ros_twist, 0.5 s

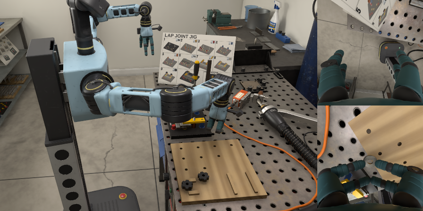R 515 -234 72, -4 3 -100, -63 -78 0, 16, tips 19 -16 109, 19 17 109, -19 8 105, -19 -8 105. L 387 417 207, 0 0 -100, 0 -100 0, 112, tips 19 66 131, 19 -66 131, -19 -66 131, -19 66 131. Base. Camera 47 -1071 777, 22 82 -53, 96 -27 -1

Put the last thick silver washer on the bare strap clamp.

right_twist: {linear: {x: -0.089, y: 0.176, z: 0.024}, angular: {x: 0.01, y: 0.00, z: 0.72}}
right_gripper: {position: 0.002}
right_thumb: {thumb_x: 0.000, thumb_y: 0.000, thumb_z: 0.000}
right_index: {index_x: 0.000, index_y: 0.000, index_z: 0.000}
right_middle: {middle_x: 0.000, middle_y: 0.000, middle_z: 0.000}
right_ring: {ring_x: 0.000, ring_y: 0.000, ring_z: 0.000}
left_twist: {linear: {x: 0.000, y: 0.001, z: 0.000}, angular: {x: 0.00, y: 0.00, z: 0.00}}
left_gripper: {position: 0.112}
left_thumb: {thumb_x: 0.000, thumb_y: 0.000, thumb_z: 0.000}
left_index: {index_x: 0.000, index_y: 0.000, index_z: 0.000}
left_middle: {middle_x: 0.000, middle_y: 0.000, middle_z: 0.000}
left_ring: {ring_x: 0.000, ring_y: 0.000, ring_z: 0.000}
cmd_vel: {linear: {x: 0.000, y: 0.000}, angular: {z: 0.000}}
